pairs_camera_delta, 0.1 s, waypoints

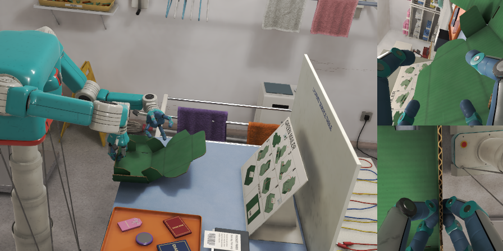R -284 129 1843, -13 86 49, -69 -44 58, 1, tips 0 -8 121, 6 0 122, 0 6 122, -9 0 122. L -119 20 1910, 25 56 -79, -89 45 4, 79, tips 0 46 123, 45 0 123, 0 -46 123, -45 0 123. Base. Camera 1087, 9 -87 -49

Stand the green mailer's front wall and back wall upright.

R: position x=+0 y=+3 z=+2 rotation rx=-0.2 ry=-0.1 rz=+0.2 grip=-1 thumb thumb_x=+0 thumb_y=+21 thumb_z=-16 index index_x=-31 index_y=+0 index_z=-27 middle middle_x=+0 middle_y=-33 middle_z=-30 ring ring_x=+32 ring_y=+0 ring_z=-28 | L: position x=-3 y=+13 z=-4 grip=-1 thumb thumb_x=+0 thumb_y=+0 thumb_z=+0 index index_x=+0 index_y=+0 index_z=+0 middle middle_x=+0 middle_y=+0 middle_z=+0 ring ring_x=+0 ring_y=+0 ring_z=+0 | base forward=+0 left=+0 turn_left=+0.0
